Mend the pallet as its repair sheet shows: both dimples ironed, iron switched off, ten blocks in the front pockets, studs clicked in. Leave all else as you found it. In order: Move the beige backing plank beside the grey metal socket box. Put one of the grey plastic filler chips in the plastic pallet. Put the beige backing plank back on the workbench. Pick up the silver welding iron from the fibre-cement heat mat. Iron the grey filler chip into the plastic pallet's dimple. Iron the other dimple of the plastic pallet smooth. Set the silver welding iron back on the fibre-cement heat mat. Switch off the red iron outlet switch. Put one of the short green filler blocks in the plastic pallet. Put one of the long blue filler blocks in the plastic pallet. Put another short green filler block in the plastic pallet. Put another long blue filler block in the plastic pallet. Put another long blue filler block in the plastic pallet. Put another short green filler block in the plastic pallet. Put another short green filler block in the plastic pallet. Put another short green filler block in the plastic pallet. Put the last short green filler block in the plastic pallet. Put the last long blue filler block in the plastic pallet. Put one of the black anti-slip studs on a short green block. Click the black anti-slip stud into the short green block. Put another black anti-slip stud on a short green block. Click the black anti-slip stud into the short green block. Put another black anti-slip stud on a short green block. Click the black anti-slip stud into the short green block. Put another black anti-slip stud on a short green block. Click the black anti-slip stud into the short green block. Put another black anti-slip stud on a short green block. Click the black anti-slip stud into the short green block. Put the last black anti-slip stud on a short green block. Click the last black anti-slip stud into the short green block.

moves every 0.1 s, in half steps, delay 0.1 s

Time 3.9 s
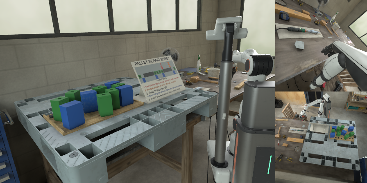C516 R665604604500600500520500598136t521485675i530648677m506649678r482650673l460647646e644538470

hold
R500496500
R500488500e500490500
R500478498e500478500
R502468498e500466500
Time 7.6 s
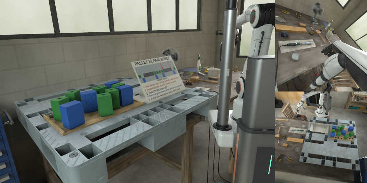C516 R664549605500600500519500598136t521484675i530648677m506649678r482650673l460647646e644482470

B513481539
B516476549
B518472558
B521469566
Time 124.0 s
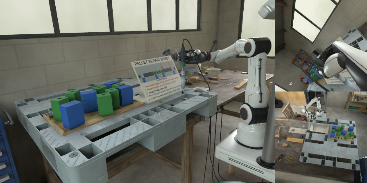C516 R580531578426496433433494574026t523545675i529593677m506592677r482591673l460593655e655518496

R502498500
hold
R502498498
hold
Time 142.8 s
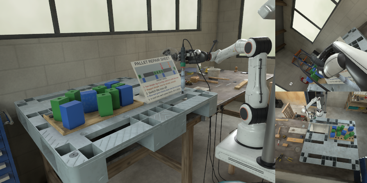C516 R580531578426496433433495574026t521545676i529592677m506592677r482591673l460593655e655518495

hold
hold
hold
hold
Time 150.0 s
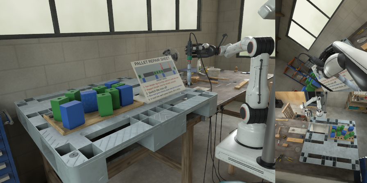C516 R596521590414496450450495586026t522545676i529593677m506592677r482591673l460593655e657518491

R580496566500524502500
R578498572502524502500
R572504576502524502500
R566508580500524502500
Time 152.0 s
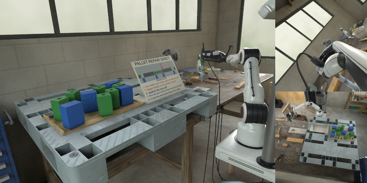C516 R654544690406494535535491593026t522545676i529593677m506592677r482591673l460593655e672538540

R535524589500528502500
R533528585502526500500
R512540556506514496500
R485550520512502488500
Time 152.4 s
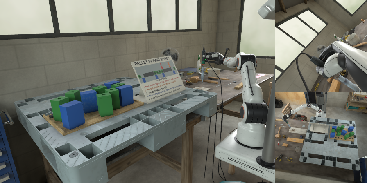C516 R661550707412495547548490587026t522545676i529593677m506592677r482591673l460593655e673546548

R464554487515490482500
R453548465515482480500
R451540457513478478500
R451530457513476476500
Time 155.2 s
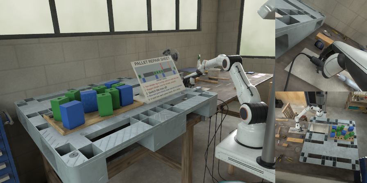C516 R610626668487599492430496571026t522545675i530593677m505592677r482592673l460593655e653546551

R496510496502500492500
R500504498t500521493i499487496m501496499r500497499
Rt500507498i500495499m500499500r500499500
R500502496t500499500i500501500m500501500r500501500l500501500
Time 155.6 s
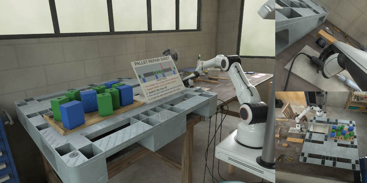C516 R609629668493600493429500571027t522545676i530593677m506593678r482592673l460593655e650546551

Rt500499500i500501500m500501500l500502500
R500502498t500499500i500502500m500502500r500502500l500503500
Rt500499500i500502500m500503500r500503500l500503500
Rt500493500i500506500m500506500r500507500l500507500
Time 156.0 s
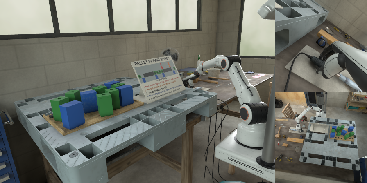C516 R609630667493599493430500571031t522542676i530595677m506594678r482593673l461595655e650546551

Rt499486500i500510500m500511500r500511500l500512500
hold
Ri500503500m500505500r500505499
R502478496t500498501i499500501
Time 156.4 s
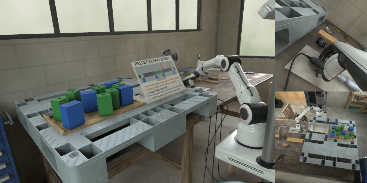C516 R609630668493599493430500571054t521529676i530604677m506605678r482604673l461607655e650546551

R502452496t500500501
R508424488500502504500m500499500
R519412475498502508500
R541424451496506516500
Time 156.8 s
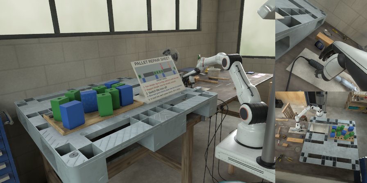C516 R610619666491599493430498572055t521529677i529604678m506605678r482605672l461607655e651544549

R558456426495510526500
R569478412495512532500
R571484410493512534500
R571486412493510532500
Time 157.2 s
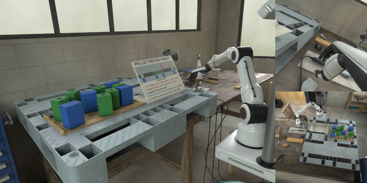C516 R622609651471595493437487577054t521529677i529604678m506604678r482605672l461607655e658532534

R571488410491510532500
R571488408491510534500
R571490408491510532500
R569494410491510532500
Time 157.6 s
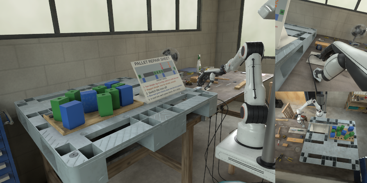C516 R636606632448585494449475582054t521529677i529604678m506604678r482605672l461607655e664525520

R569498408491510532500
R569502410491508532500
R569504408491508532500
R569506408491508534500
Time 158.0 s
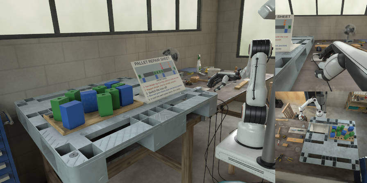C516 R650604612429570497464467587054t521529677i529604678m506604678r482605672l461607655e668522510

R569508408491508534500
R569516408491508534500
R565524410491508534500
R559542416491508534500
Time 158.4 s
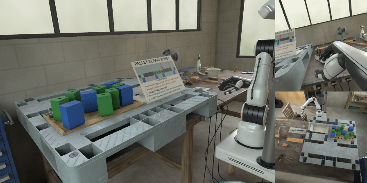C516 R664605593413550502481464591054t521529677i529604678m506604678r482605672l461607655e674522506

R554560424491508534500
R542580441493506534500
R531594457493506530500
R517604473495504524500
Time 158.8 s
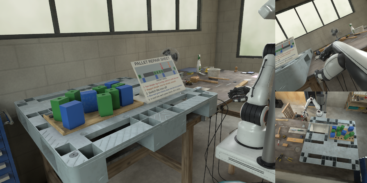C516 R674618579404527508498465594054t521529677i529604678m506604678r482605672l461607655e690528511

R506608486495504520500
R500608494495504518500
R498606496496504516500
R498604498496506514500
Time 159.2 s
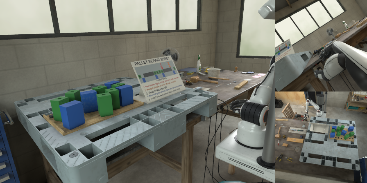C516 R676640577401511511507468594054t521529677i529604678m506604678r482605672l461607655e710546522

R498602498496506512500
R498602498496506512500
R496600498496506514500
R496584498496506510500
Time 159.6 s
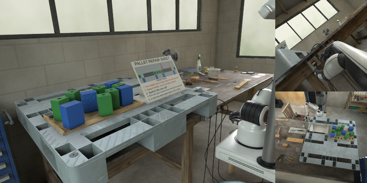C516 R676664577401498516516472595054t521529677i529604678m506604678r482605672l461607655e726577532

R496558498498504506500
R498534498
R498518498498502500500
hold
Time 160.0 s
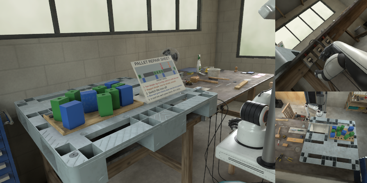C516 R676672576402494517518473594054t521529677i529604678m506604678r482605672l461607655e729587533

R498502500
hold
hold
hold
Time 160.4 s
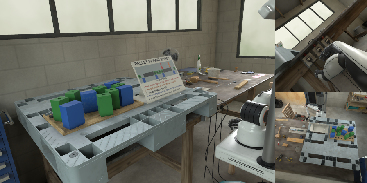C516 R676673577402494518519474595054t521529677i529604678m506604678r482605672l461607655e729588533

hold
hold
R498498500
R496498500
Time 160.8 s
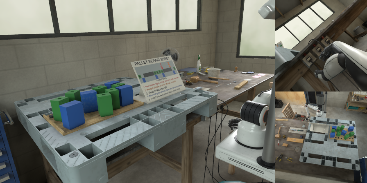C516 R676673577402494518519474595054t521529677i529604678m506604678r482605672l461607655e729588533

hold
hold
hold
Rt503501500i501503500
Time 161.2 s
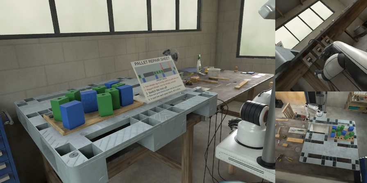C516 R675673577402494518519474595054t521529677i529604678m506604678r482605672l461607655e729587533

Rt532512499i502521500m500513503r500504501l500501500
Rt564545484i504553492m500537505r498528502l497510499
Rt569573461i506578473m500585488r496561494l491528494
Rt537589441i506571463m501587474r494579476l487547482
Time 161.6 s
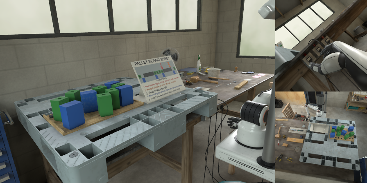C516 R675673577402494518519474595061t573556670i533644675m505632683r481624675l459614654e729587533

Rt495576443m501558472r496560472l488545476
Rt480546465m501522483l493531478
Rt490515488i501505495l497515488
Rt494498506i502494506m500479514r500493505l499505496
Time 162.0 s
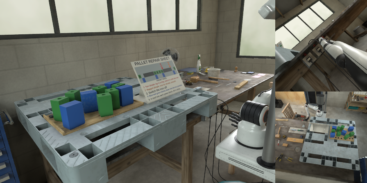C516 R675673577402494518519474595038t585645605i537700641m506709654r476697647l445667629e729587533

Rt491486519i503480518m500402524r503448525l501482512
Rt479477524i503463528m501355476r507378503l512419519
Rt468476518i502469520m501383426r509370440l522387476
Rt472481510i501482510m501452419r507420417l520414436
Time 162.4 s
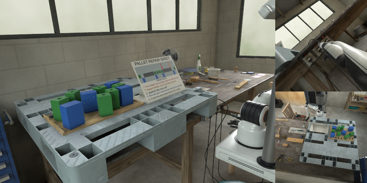C516 R675673577402495518518474595000t569627629i541673664m507577655r481598665l452612648e729587533

Rt484491504i500489505l514468441
Rt496496500l504498475
Rt500497501m500501496r500501492l501501492
R502496506502502500500r500500497l501500497
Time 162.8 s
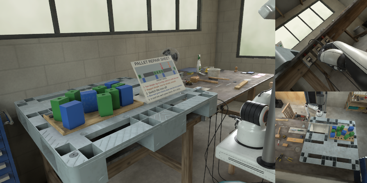C516 R675673577402495518519474595000t547614633i541657672m507557592r486552589l469551583e729587533

R511488522502510500500t500497501r500500497l501500497
R517476539500518500500r500501498l500501498
R526464557500528500500
R530458569500534500500
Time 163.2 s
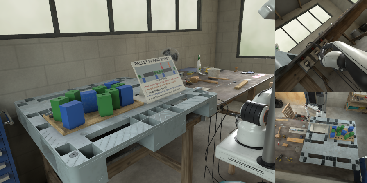C516 R679668586405494530531473591000t547611634i541656672m507557591r486553584l469553578e727583535

R528458571500534500500
R516460572500530500500
R492466566500520500500r500501500
R472472559500512500500
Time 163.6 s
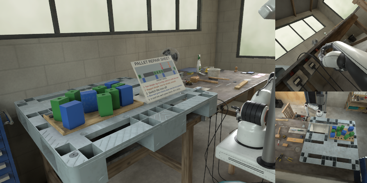C516 R684661600412495547547473584000t547611634i541656672m507557591r486553584l469553578e721577538

R462476551
R461482541
R465488537
R471492529
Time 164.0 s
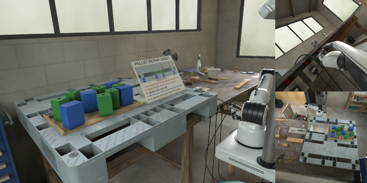C516 R676657612414495550549473583000t547611634i541656672m507557591r486554584l469553578e710571547

R479494521
R486496510
R492498504
hold
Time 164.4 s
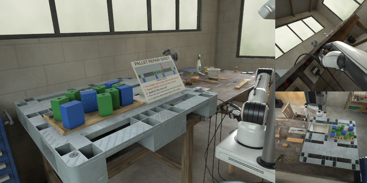C516 R673656615414495550550473583000t547611634i541656672m507557591r486554584l469553578e707571550

hold
hold
hold
hold
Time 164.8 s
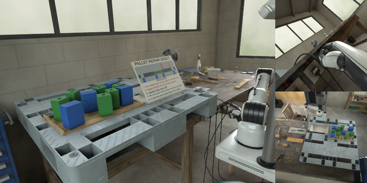C516 R673656615414495550550473582000t547611634i541656672m507557591r486554584l469553578e706571550

R496498502
R492498504
R490500506
R492500508
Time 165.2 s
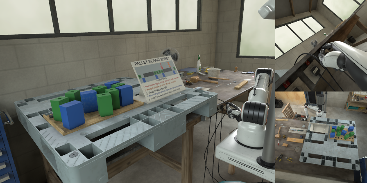C516 R672656616414495550550473582000t547611634i541656672m507557591r486554584l469553578e705571551

R492498508t499500500
R490498508
R490498506
R498498498t500500499i499501500
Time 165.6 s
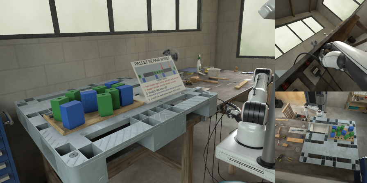C516 R671656617414494551551473582000t546611634i541655672m507557591r486554584l469553578e704571552

R500498496
hold
hold
hold
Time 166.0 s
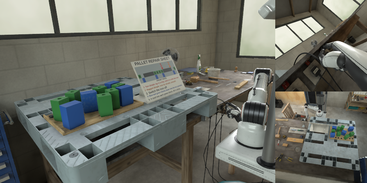C516 R671656617414494551550473582000t546611633i541657672m507557591r486554584l469553578e704571551

Ri500499500
R498498500t501500501
R494494502
R492488504
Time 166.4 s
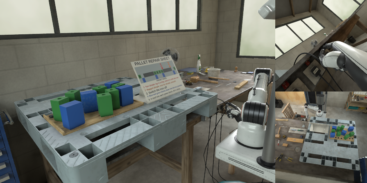C516 R671656617414494551550473582000t547611634i540655672m507557591r486554584l469553578e704571551

R492486504i501500500
R492484504
R492484504t500501500i503501500
R492488504
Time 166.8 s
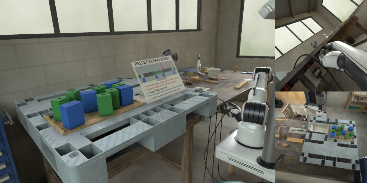C516 R671653618415494553552474581000t547611634i538654673m507557591r486554584l469553578e703568551

R490490504i505502499
R492494502
R498496496i506503499
R512502486t499499500i507503499
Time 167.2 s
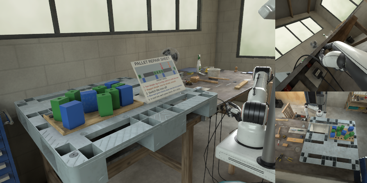C516 R671653617415494553552475582000t547612634i538655672m507557591r486554584l469553578e703568551

R531510465
R550514444t500499500i506501499
R564510430
R564506430i499500500
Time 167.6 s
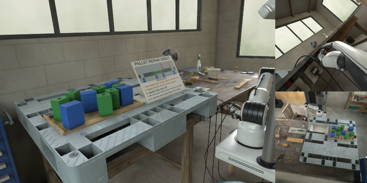C516 R678656609414495551550474582000t546611634i545657672m507557591r486554584l469553578e710570546

R548504445i497499501
R529502465i496499501
R514500484
hold
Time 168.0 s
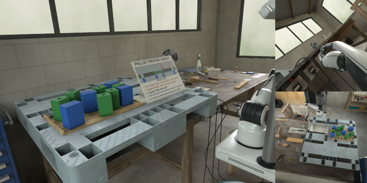C516 R688656599414495551550473582000t547611634i542656672m507557591r486554584l469553578e720571536

hold
hold
hold
hold
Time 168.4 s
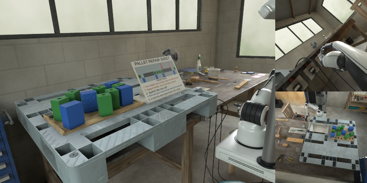C516 R688656599414495550550473582000t547611634i541656673m507557591r486554584l469553578e721571536

hold
R490500508
R481498519
R471498527
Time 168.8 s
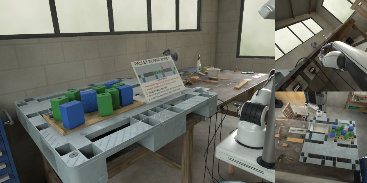C516 R687656600414494550550473582000t547611634i541656673m507557591r486554584l469553578e720571536

R465498533
R461498537
R461498539
R463496537
